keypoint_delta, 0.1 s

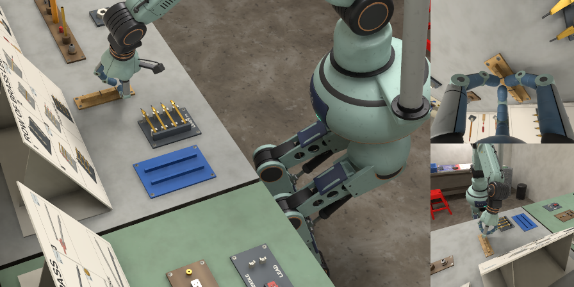R -198 1167 1357, -14 95 29, -63 15 -76, 10, tips 0 -13 133, 11 6 133, -11 7 132. Camera 2005, 2 71 71, 100 -4 0

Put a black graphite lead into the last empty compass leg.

R497509497492494513494496511t500500499i500500500m500500500
